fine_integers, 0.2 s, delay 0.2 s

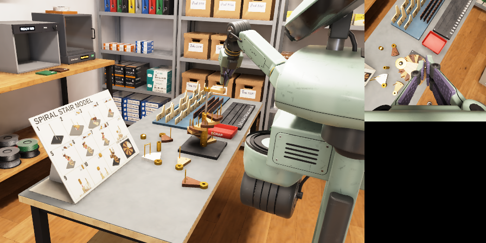R 585 -629 319, 31 -40 -87, -79 -61 0, 3. Base. Camera 127 628 604, 43 -84 -34, -88 -47 4
58505,-62912,31866,25411,-12515,6831,309,0,0,0

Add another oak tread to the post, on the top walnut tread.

58495,-62914,30955,25423,-12526,6844,2,0,-21,-1
